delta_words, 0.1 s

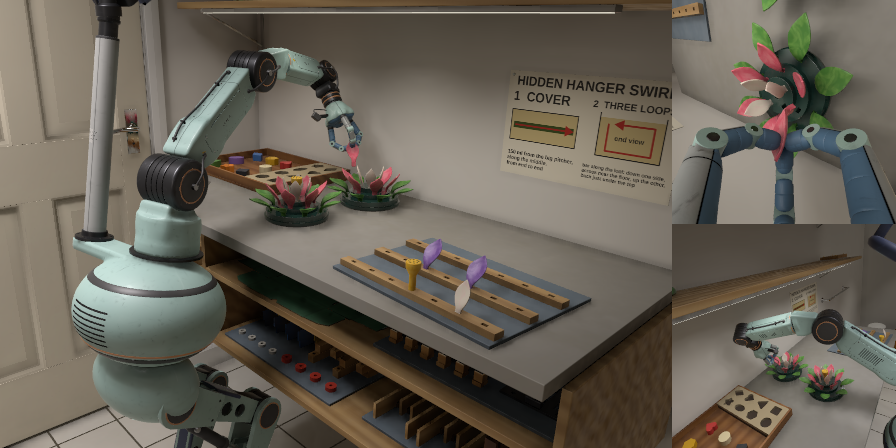R 57 350 1759, 40 80 -45, -12 53 84, 3, tips 0 -12 133, 8 5 132, -7 5 133. Base. Camera 499, 1 32 95, 100 -2 0

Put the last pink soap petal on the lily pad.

R right 19 down 29 away 2 tipaway 0 close 3t500506496i499496498m503496497 B500500500
